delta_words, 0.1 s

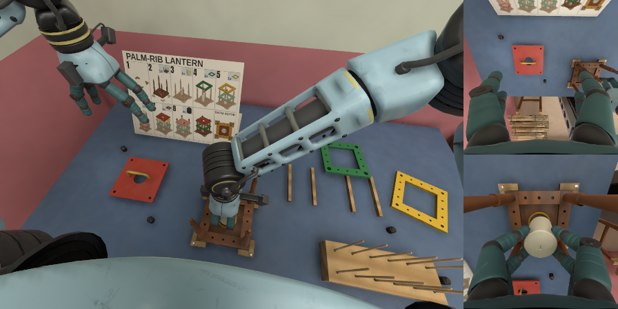R -13 487 145, 0 100 -1, -17 -1 -98, 29, tips 19 -23 130, 19 23 130, -19 23 130, -19 -24 131. L -247 283 306, 0 100 0, 98 0 -17, 112, tips 19 66 131, 19 -66 131, -19 -66 131, -19 66 131. Base. Camera 599, 0 84 55, 100 0 0

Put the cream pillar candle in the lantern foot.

R left 1 down 22 near 1 tipaway 0 close 15t499513496i500478492m500479492r500522492 L right 0 B500500500
